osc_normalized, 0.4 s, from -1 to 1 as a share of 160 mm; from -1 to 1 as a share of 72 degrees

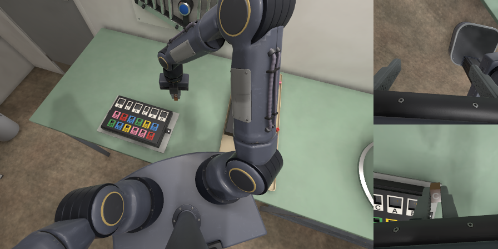R 444 -76 116, 0 0 -100, -30 -95 0, 15. L 172 461 356, 0 0 -100, 10 -99 0, 110. Base. Head -15 66. Camera 29 -14 744, 39 -11 -91, -26 -97 0

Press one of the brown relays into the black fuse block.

[-0.012, 0.657, -0.027, -0.003, 0.002, -0.155, 1.00, -0.001, 0.002, -0.001, 0.000, 0.000, 0.000, -1.00, 0.000, 0.000, 0.000, 0.000, 0.000]
